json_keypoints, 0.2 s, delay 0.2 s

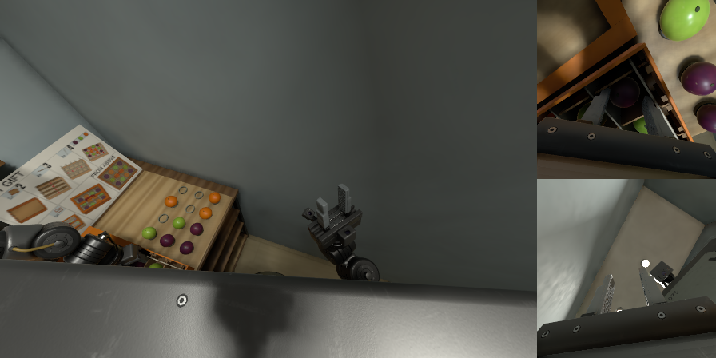R 285 -109 482, 18 30 94, -56 82 -15, 40. L 202 494 60, 0 0 -100, 49 -87 0, 52. Base. Camera 121 4 782, 56 3 -83, 5 -100 0
{"right": {"points": [264.2, -144.4, 369.0, 302.3, -133.5, 486.2, 268.6, -84.3, 477.0]}, "left": {"points": [202.2, 494.6, 180.1, 219.4, 463.2, 60.1, 184.1, 525.5, 60.1]}, "base": [0.0, 0.0, 0.000]}

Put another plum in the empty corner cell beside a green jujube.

{"right": {"points": [264.3, -144.5, 369.0, 302.4, -133.6, 486.2, 268.8, -84.5, 477.1]}, "left": {"points": [203.8, 493.8, 201.9, 219.5, 465.1, 81.9, 187.1, 522.2, 81.9]}, "base": [0.0, 0.1, 0.000]}
